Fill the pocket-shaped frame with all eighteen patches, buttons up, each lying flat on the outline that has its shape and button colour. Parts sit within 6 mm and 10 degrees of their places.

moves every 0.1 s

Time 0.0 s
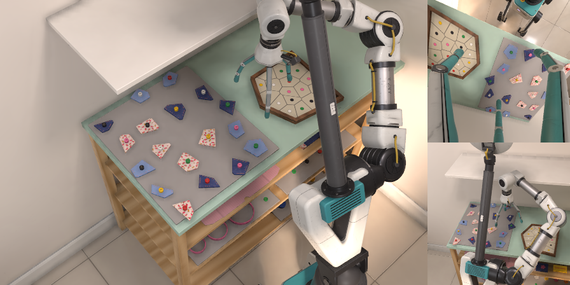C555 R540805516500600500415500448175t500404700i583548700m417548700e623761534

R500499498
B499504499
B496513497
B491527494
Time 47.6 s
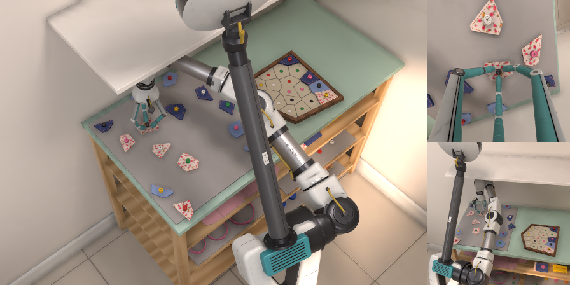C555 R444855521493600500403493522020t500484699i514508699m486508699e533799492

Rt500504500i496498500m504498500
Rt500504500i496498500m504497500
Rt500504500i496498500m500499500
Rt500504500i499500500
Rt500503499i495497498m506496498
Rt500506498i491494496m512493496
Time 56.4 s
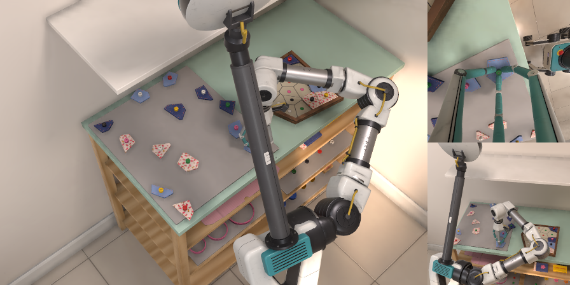C555 R537855500500600500476500403013t500487699i511506700m489506700e624799504

Rt500504500i499500499m501499499
Rt500501499i496498498m504498498
Rt500505498i490495496m509495496
Rt500506498i488494496m511493496
Ri489494496
Ri490495497m510494497
R500496499
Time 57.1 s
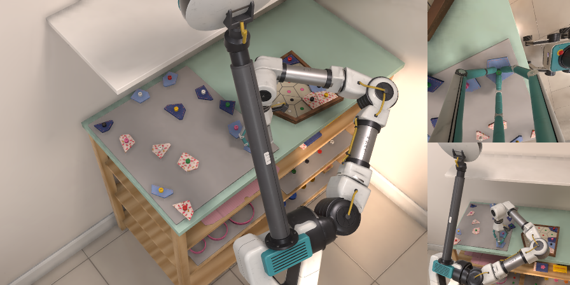C555 R536855500500600500476500403011t500488699i510505699m490506699e624799504

R500490499e501495497
R501483503500498500500e502495497
R503477510500494500500
R508477523500488500500
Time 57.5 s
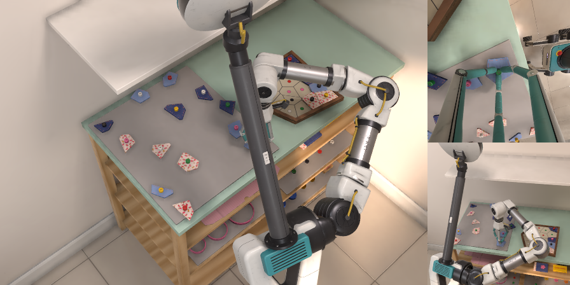C555 R537851501500600500478500403011t500488699i510505700m490505700e624797503

R512481538500482500500
R518488553500475500500
R523494564500470500500
R527497571501466500500e511516502
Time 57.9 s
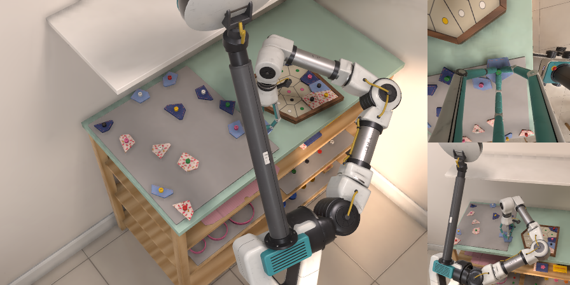C555 R542847516500600499502499400011t500488699i510505700m490505700e627800504

R530498574501464500500e509512501
R532498574501462499500
R534499574501462499500
R535499574501462500500
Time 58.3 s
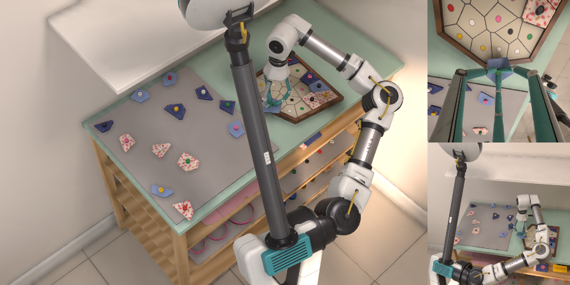C555 R553847541500600499542499409011t500488699i510505700m490505700e628803504

R536498572502462500500t500506498m510496496
R538498571502462500500
R540499570502462500500
R539499567502464500500
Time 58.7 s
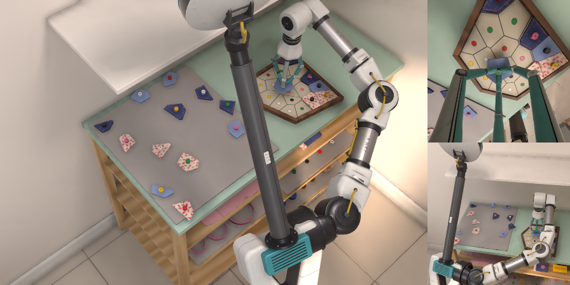C555 R565847565499600499576500435011t500488699i510505700m490506700e625805506

R537501560502467500500
R531502550502472499500
R524503537502479499500
R516503524501486499500
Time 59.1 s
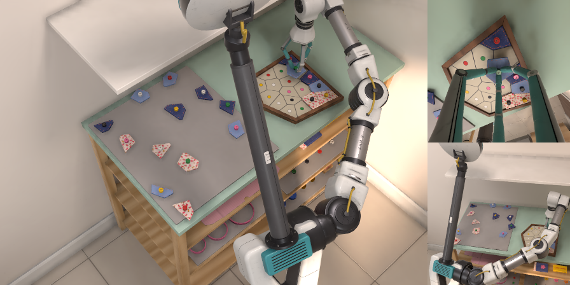C555 R577848583499600499593500463011t500488699i510505700m490506700e618804509

hold
hold
hold
R500498498501499500500
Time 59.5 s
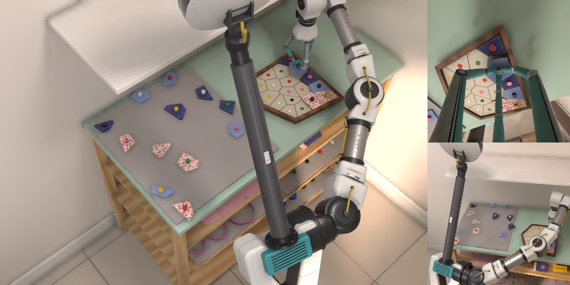C555 R579849586500600499595500469011t500488699i510505700m490506700e616804509

hold
R500498498501500500500
R499498498
hold
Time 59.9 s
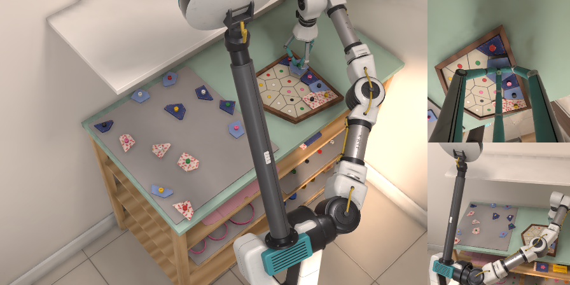C555 R579849586500600500595500469011t500488699i510505700m490506700e617804509

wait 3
R499498498
R498498498
hold
hold
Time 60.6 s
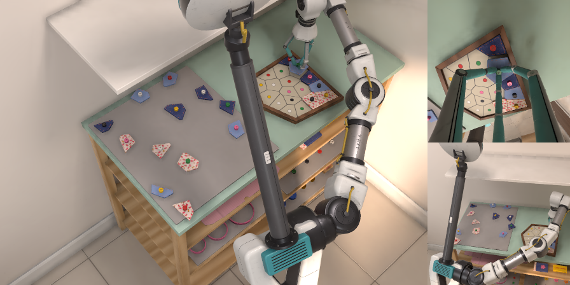C555 R579848586500600500595500469011t500488699i510505700m490506700e617804509

hold
R500503498500499500500
R500508498500498500500
R500512498
R500512499500498500500
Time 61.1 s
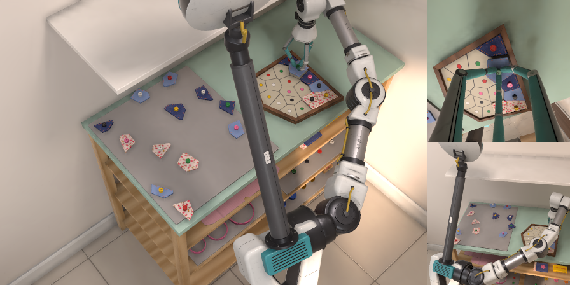C555 R579851586500600500596500471011t500488699i510505700m490506700e618806509

R501509500
R503506500
R503503500
hold
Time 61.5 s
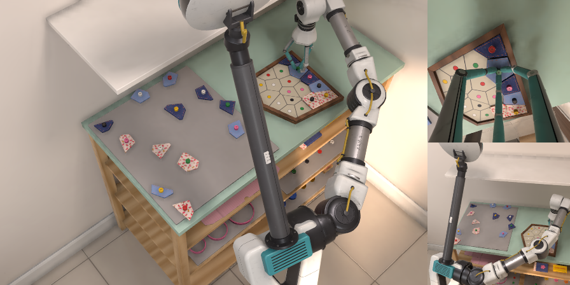C555 R579854587500600500596500472011t500488699i510505700m490506700e618807509

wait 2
Rt500503499i495497498m505498498
Rt500501500i500500501m501500500
R500498499t500499500i501501500m499500500
R500497498t500498500i502501500m499501500
R500493498t500498500i502501500m498501500
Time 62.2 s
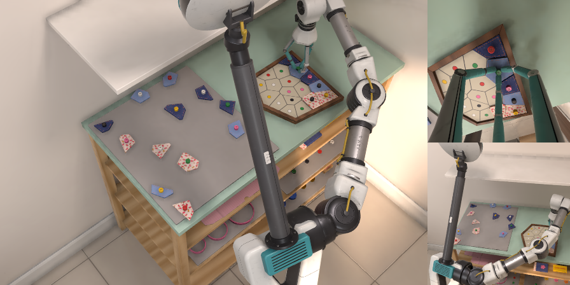C555 R579854587500600500596500472015t500486699i512506700m488506700e618807509

R499487497t500497500i503502500m498502500
R493482494t500497500i504503500m495503500
R485481489e490492500
R472484481t500498500m498501499e491491500
